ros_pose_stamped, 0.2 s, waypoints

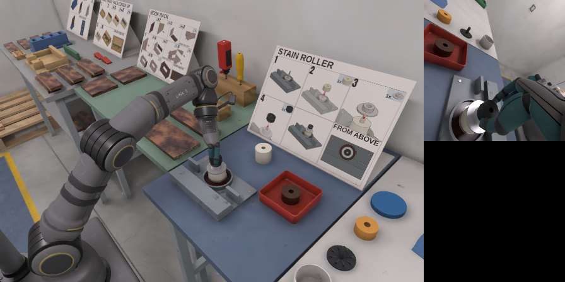R 488 -39 92, 0 0 -100, -60 -80 0, 18, tips 12 18 104, 12 59 105, 6 37 53. Base. Camera 119 -555 630, 46 65 -60, 77 -63 -9
pose: {position: {x: 0.4880, y: -0.0388, z: 0.0922}, orientation: {x: 0.950, y: -0.314, z: 0.000, w: 0.000}}
gripper: {position: 0.0177}
thumb: {thumb_x: 0.0123, thumb_y: 0.0178, thumb_z: 0.1044}
index: {index_x: 0.0123, index_y: 0.0590, index_z: 0.1049}
middle: {middle_x: 0.0057, middle_y: 0.0373, middle_z: 0.0533}
base: {forward: 0.0000, left: 0.0000, turn_left: 0.000}

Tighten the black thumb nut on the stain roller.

pose: {position: {x: 0.4884, y: -0.0389, z: 0.0928}, orientation: {x: 0.969, y: -0.248, z: 0.000, w: 0.000}}
gripper: {position: 0.0157}
index: {index_x: 0.0123, index_y: 0.0590, index_z: 0.1050}
middle: {middle_x: 0.0057, middle_y: 0.0373, middle_z: 0.0532}
base: {forward: -0.0001, left: 0.0000, turn_left: 0.000}
